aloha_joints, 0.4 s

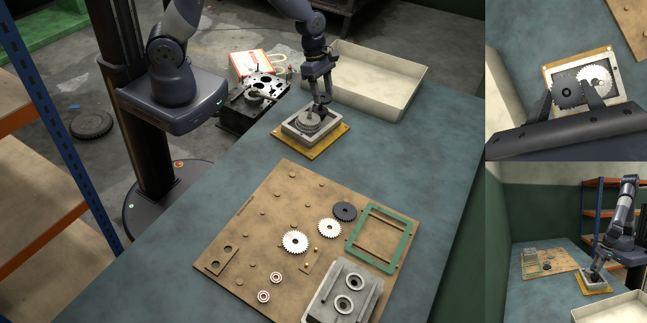R joints -37 36 96 -30 35 69, 482 235 136, 39 -7 -92, -16 -99 0, 53. Torso joints 520. Base. Camera 800 -662 811, -39 56 -73, 82 58 0
[-0.639, 0.621, 1.683, -0.518, 0.616, 1.196, 0.48, 0.520, 0.000, 0.000, 0.000]

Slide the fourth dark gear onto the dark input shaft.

[-0.640, 0.688, 1.697, -0.584, 0.545, 1.275, 0.40, 0.521, 0.000, 0.000, 0.000]
